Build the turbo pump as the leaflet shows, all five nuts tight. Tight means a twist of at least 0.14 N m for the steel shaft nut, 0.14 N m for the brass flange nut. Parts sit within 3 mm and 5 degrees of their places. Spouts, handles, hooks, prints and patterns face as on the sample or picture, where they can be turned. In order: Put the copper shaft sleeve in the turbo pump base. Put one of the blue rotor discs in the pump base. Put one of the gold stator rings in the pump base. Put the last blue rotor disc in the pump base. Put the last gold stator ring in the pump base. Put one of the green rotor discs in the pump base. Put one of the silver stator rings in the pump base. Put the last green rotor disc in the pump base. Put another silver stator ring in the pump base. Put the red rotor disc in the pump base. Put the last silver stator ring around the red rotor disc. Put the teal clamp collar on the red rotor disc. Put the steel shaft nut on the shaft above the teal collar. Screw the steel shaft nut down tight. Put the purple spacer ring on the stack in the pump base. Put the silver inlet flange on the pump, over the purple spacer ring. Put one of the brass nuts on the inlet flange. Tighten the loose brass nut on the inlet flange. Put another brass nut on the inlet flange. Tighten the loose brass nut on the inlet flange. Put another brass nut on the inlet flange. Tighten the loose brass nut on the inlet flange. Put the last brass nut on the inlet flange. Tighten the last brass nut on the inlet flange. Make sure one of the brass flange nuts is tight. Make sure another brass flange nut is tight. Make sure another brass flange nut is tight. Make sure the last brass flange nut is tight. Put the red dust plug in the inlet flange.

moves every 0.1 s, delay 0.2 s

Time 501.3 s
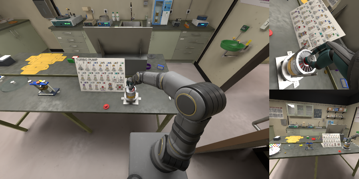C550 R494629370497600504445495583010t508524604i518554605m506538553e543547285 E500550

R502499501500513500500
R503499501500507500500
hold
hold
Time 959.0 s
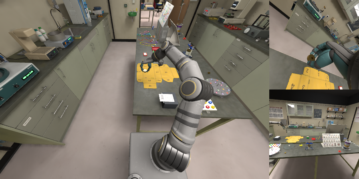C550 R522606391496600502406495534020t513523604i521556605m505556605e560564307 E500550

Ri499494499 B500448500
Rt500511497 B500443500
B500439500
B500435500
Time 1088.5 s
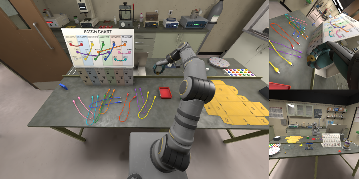C550 R548605384495600502404494527021t512522604i520555605m505555605e557560304 E500550

R548500491t501509498i499496499m500496498
R529500495499503499500t501511497i499495499
R514500498
Rt501512497i499494498m500494498
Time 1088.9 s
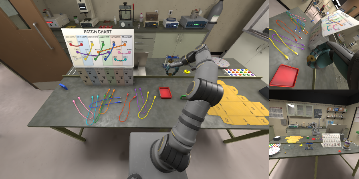C550 R569606381494600503406494533021t512521605i520555605m505554605e564562303 E500550

Rt501513497i499493498m500493498
Ri499492498
Rt501514497
Rt501513497i499493498
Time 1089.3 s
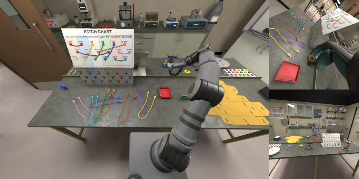C550 R573606380495600502406495535020t512522604i520555605m505554605e566563303 E500550

Rt500511497i499495498m500495498
Rt500508498i499496499m500496499
Rt500506498i499497499m501497499
R500500500t501506499
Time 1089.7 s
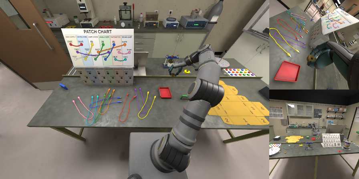C550 R573606380495600502406495535020t512522605i520555605m505554605e566563304 E500550

Rm500497499
Rt501508499
Rt501509498
Rt501508498
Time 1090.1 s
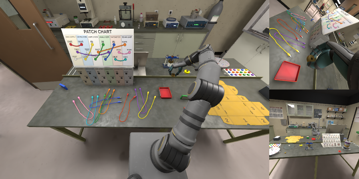C550 R573606380495600502406495535021t512521605i520555605m506554605e566563303 E500550

B500499500
Rt501506499 B500496500
Rt501508498i500496499m500496498 B499492500
Rt501509498i500495499 B499487500
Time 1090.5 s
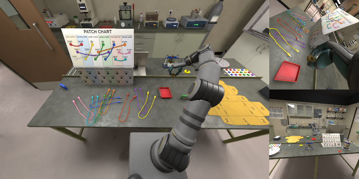C550 R573606380495600502406495535021t512521604i520555605m505554605e566563303 E500550

B498482500
Rt501510498i499495499m500495499 B498477500
B498472500
Rt501509498 B498468500
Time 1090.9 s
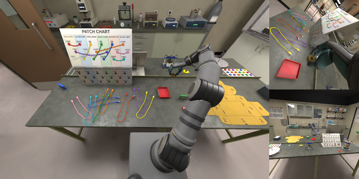C550 R573606380496600502406495535021t512521604i521555605m505554605e566563303 E500550

Rt501508498i499496499m500496498 B497464500
Rt500507498 B497460500
Rt500505499i499497500m500497499 B496455500
Rt500506499 B496451500
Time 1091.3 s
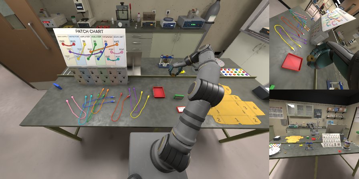C550 R573606380495600502406495535021t512521604i520555605m505554606e566563303 E500550

Rt501508499i499496499 B496447500
B496444500
Rt501506499i500497499 B495441500
Rt501505499i500498499m500498499 B495438500
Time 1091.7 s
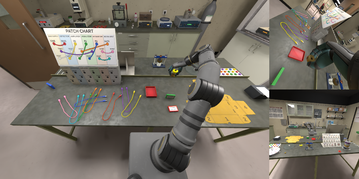C550 R573606380495600502406495535021t512521604i520555606m505554605e566563304 E500550

B495434500
Rt500504499 B495431500
B494429500
Rt501505499m500497499 B494427500
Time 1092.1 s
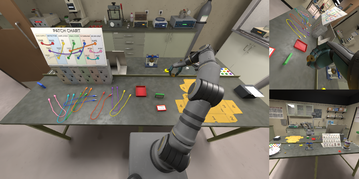C550 R573606380495600502406495535021t512521605i520555605m505554605e566563304 E500550

Rt501508499i499496500m500496499 B494425500
Rt501509498i499496499 B494423500
B494422500
Rt501507499 B493421500
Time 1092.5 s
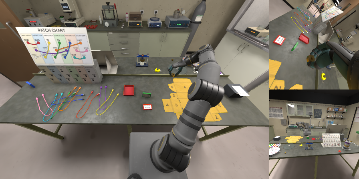C550 R573606380495600502406495535021t512521605i520555605m505554605e566563304 E500550

Rt500505499i500497499m500497499 B493420500
Rt500504499 B493418500
Ri500498500m500498499 B494418500
B494418500
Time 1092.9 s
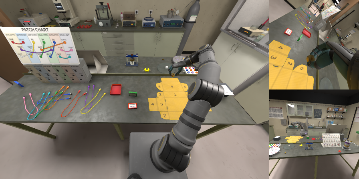C550 R573606380495600502406495535021t512521605i520555605m505554605e566563303 E500550

Rt501506499 B494419500
B493419500
B493419500
B493420500
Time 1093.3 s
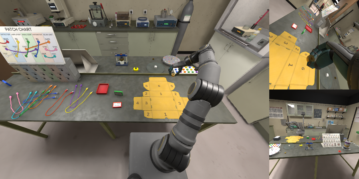C550 R573606380495600502406495535022t512521605i521555606m505554605e566563303 E500550

B494422500
B494424500
B494425500
B494427500
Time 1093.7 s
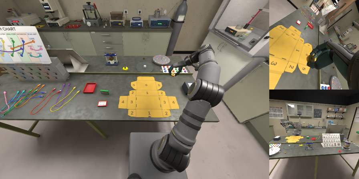C550 R572606380495600502406495535021t512521605i521555606m505554605e565563304 E500550

B495430499
B495433499
B495435500
B495438501
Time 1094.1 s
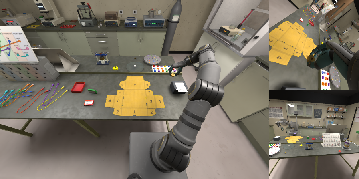C550 R572606380495600502406495535021t512521605i521555606m505554605e565563304 E500550

B495441500
B495445500
B496448500
B497452500
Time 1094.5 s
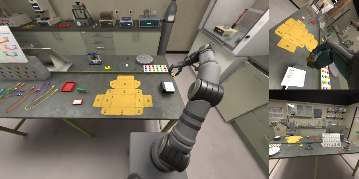C550 R572606380495600502406495535021t512521605i521555606m505554605e565563304 E500550

B497456500
B497461500
B497465500
B497469500
